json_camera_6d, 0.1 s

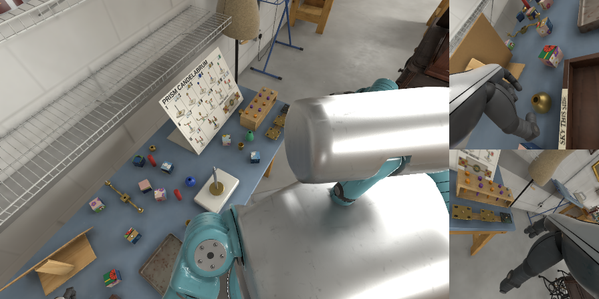R 430 -138 892, 3 56 83, -22 -81 55, 96, tips 15 -12 123, 21 106 124, 4 106 125. L -455 491 683, -2 57 82, 19 81 -55, 34, tips 15 -13 109, 15 -80 110, 6 -44 74. Base. Camera 875, -3 -56 -83
{"right": {"position": [0.430, -0.138, 0.892], "rotation": [-0.975, 0.200, -0.101, -0.222, -0.805, 0.550], "gripper": 0.096, "thumb": [0.015, -0.012, 0.123], "index": [0.021, 0.106, 0.124], "middle": [0.004, 0.106, 0.125]}, "left": {"position": [-0.455, 0.491, 0.683], "rotation": [0.981, -0.148, 0.128, 0.194, 0.812, -0.551], "gripper": 0.034, "thumb": [0.015, -0.013, 0.109], "index": [0.015, -0.080, 0.110], "middle": [0.006, -0.044, 0.074]}, "base": [0.000, 0.000, 0.000]}

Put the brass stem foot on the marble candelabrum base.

{"right": {"position": [0.430, -0.138, 0.892], "rotation": [-0.975, 0.200, -0.101, -0.222, -0.805, 0.550], "gripper": 0.096, "thumb": [0.015, -0.012, 0.123], "index": [0.021, 0.106, 0.124], "middle": [0.004, 0.106, 0.125]}, "left": {"position": [-0.455, 0.492, 0.684], "rotation": [0.981, -0.148, 0.128, 0.195, 0.810, -0.553], "gripper": 0.034, "thumb": [0.015, -0.013, 0.109], "index": [0.015, -0.081, 0.110], "middle": [0.006, -0.044, 0.075]}, "base": [0.000, 0.000, 0.000]}
